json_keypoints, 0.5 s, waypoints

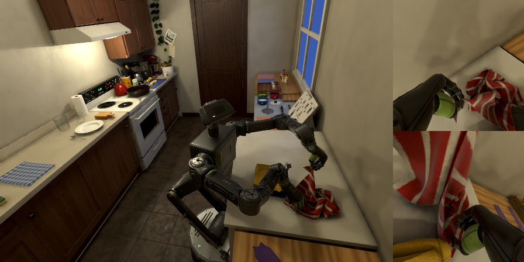R 495 -12 835, -1 1 -100, 97 -24 -1, 27, tips 15 28 124, 21 69 125, 4 70 125, -12 67 121, -28 69 109. L 552 109 1020, -13 -5 -99, -91 -39 14, 0, tips 16 -42 123, 22 -55 125, 5 -53 124, -13 -50 122, -28 -52 109. Base. Camera 565 -905 1795, -52 70 -49, 84 54 -11
{"right": {"points": [495.9, -12.8, 954.9, 472.3, -6.6, 835.1, 517.6, -17.7, 834.7], "thumb": [15.2, 27.6, 123.6], "index": [20.9, 68.9, 125.1], "middle": [4.1, 69.6, 124.6], "ring": [-12.2, 67.0, 121.4], "little": [-27.6, 68.6, 109.1]}, "left": {"points": [568.3, 115.2, 1138.4, 543.1, 104.9, 1021.1, 561.3, 112.7, 1018.3], "thumb": [16.0, -41.5, 122.8], "index": [21.7, -54.7, 124.9], "middle": [4.6, -53.3, 124.4], "ring": [-12.8, -50.3, 121.8], "little": [-27.5, -51.6, 109.5]}, "base": [0.0, 0.0, 0.000]}

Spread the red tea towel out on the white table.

{"right": {"points": [500.3, -13.8, 952.3, 489.3, -11.0, 832.4, 508.7, -15.7, 832.2], "thumb": [16.3, 45.8, 118.3], "index": [20.9, 56.8, 122.3], "middle": [4.1, 62.2, 123.3], "ring": [-12.1, 61.9, 121.4], "little": [-27.7, 64.7, 109.1]}, "left": {"points": [568.4, 115.0, 1138.5, 543.2, 104.8, 1021.2, 561.4, 112.6, 1018.3], "thumb": [17.5, -55.6, 116.8], "index": [20.6, -45.0, 120.9], "middle": [4.7, -50.3, 123.1], "ring": [-12.8, -50.7, 121.7], "little": [-27.1, -52.3, 109.4]}, "base": [-0.2, 0.0, 0.000]}
